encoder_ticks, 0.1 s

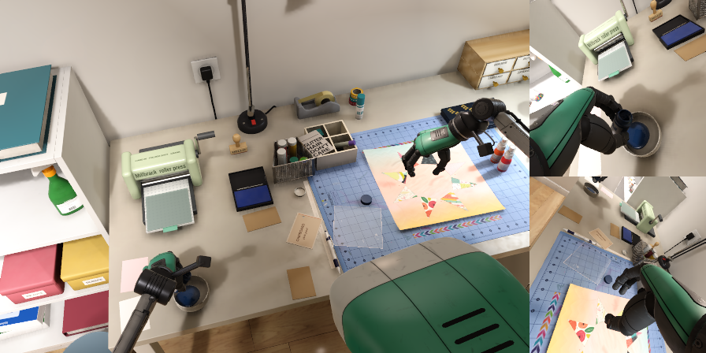R joints 108 57 -86 72 120 -77 -57, 609 -288 160, -1 0 -100, 33 94 -1, 43, tips 14 18 124, 24 76 125, 6 75 125, -10 40 66, -21 39 59. L joints 84 95 -75 123 66 -53 51, 503 371 83, 3 -12 -99, -98 -20 -1, 23, tips 15 -28 124, 24 -65 126, 6 -66 125, -10 -43 56, -22 -42 50. Torso joints 145. Camera -58 219 1052, 65 -9 -76, -22 -97 -7
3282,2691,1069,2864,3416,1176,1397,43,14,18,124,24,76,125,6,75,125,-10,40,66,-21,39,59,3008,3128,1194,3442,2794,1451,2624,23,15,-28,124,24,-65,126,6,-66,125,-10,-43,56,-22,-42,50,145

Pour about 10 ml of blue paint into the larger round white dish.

3282,2691,1069,2864,3416,1176,1397,43,15,17,124,24,76,125,6,75,125,-10,40,66,-22,39,59,3012,3074,1210,3429,2826,1476,2682,8,16,-45,120,23,-57,124,6,-58,122,-10,-43,56,-22,-42,51,145
